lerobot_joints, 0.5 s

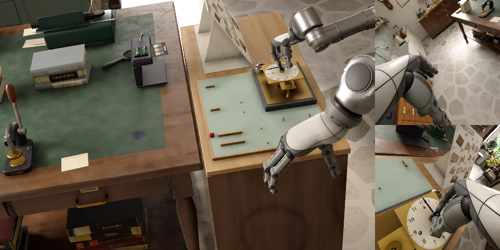R joints -7 70 -3 109 32 -80 83, 479 -667 108, 1 2 -100, 47 -88 -1, 3, tips 18 37 122, 18 65 123, 7 48 68, -11 46 61. L joints 73 66 -42 121 70 -96 65, 633 236 435, 0 0 -100, -100 0 0, 104, tips 9 10 133, 25 -112 135, 6 -113 135, -11 -113 131. Torso joints 736. Base. Camera 830 1005 1172, 1 -80 -60, -99 9 -13
{"right_j1.pos": -7.5, "right_j2.pos": 69.9, "right_j3.pos": -3.5, "right_j4.pos": 108.9, "right_j5.pos": 31.5, "right_j6.pos": -79.7, "right_j7.pos": 83.3, "right_grip.pos": 3, "right_thumb_x.pos": 17.5, "right_thumb_y.pos": 37.3, "right_thumb_z.pos": 121.8, "right_index_x.pos": 18.5, "right_index_y.pos": 65.4, "right_index_z.pos": 123.3, "right_middle_x.pos": 7.1, "right_middle_y.pos": 48.2, "right_middle_z.pos": 67.8, "right_ring_x.pos": -10.6, "right_ring_y.pos": 46.1, "right_ring_z.pos": 60.6, "left_j1.pos": 73.3, "left_j2.pos": 65.9, "left_j3.pos": -42.0, "left_j4.pos": 120.7, "left_j5.pos": 69.7, "left_j6.pos": -95.7, "left_j7.pos": 64.9, "left_grip.pos": 100, "left_thumb_x.pos": 8.8, "left_thumb_y.pos": 10.0, "left_thumb_z.pos": 133.1, "left_index_x.pos": 24.9, "left_index_y.pos": -112.5, "left_index_z.pos": 134.9, "left_middle_x.pos": 6.5, "left_middle_y.pos": -112.6, "left_middle_z.pos": 135.3, "left_ring_x.pos": -11.3, "left_ring_y.pos": -113.3, "left_ring_z.pos": 131.3, "t1.pos": 735.6, "forward.pos": 0.0, "left.pos": 0.0, "turn_left.pos": 0.0}

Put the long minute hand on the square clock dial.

{"right_j1.pos": -7.4, "right_j2.pos": 69.6, "right_j3.pos": -3.7, "right_j4.pos": 108.6, "right_j5.pos": 31.1, "right_j6.pos": -79.3, "right_j7.pos": 83.3, "right_grip.pos": 0, "right_thumb_x.pos": 15.5, "right_thumb_y.pos": 44.3, "right_thumb_z.pos": 119.8, "right_index_x.pos": 19.4, "right_index_y.pos": 60.1, "right_index_z.pos": 121.1, "right_middle_x.pos": 7.2, "right_middle_y.pos": 48.3, "right_middle_z.pos": 67.7, "right_ring_x.pos": -10.6, "right_ring_y.pos": 46.0, "right_ring_z.pos": 60.8, "left_j1.pos": 73.3, "left_j2.pos": 65.9, "left_j3.pos": -42.0, "left_j4.pos": 120.6, "left_j5.pos": 69.7, "left_j6.pos": -95.7, "left_j7.pos": 64.9, "left_grip.pos": 100, "left_thumb_x.pos": 8.8, "left_thumb_y.pos": 10.0, "left_thumb_z.pos": 133.1, "left_index_x.pos": 24.9, "left_index_y.pos": -112.4, "left_index_z.pos": 134.8, "left_middle_x.pos": 6.5, "left_middle_y.pos": -112.6, "left_middle_z.pos": 135.3, "left_ring_x.pos": -11.3, "left_ring_y.pos": -113.3, "left_ring_z.pos": 131.3, "t1.pos": 735.6, "forward.pos": 0.0, "left.pos": 0.0, "turn_left.pos": 0.0}
